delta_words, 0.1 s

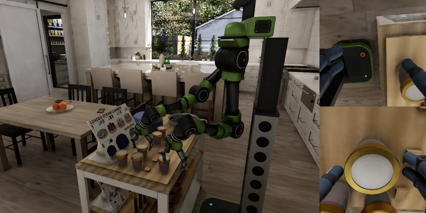R -110 624 1165, 3 100 0, 98 -3 -20, 84, tips 0 -51 145, 12 50 147, -12 50 147. L 69 576 895, 2 100 -1, -84 2 54, 83, tips 0 51 146, 12 -50 146, -12 -49 146. Base. Camera 1516, 0 29 96, 100 0 0

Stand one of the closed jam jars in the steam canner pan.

R down 13 tipaway 0t500499500i500500499m500500500 L right 0 open 1t500500500i500500500m500500500 B500500500
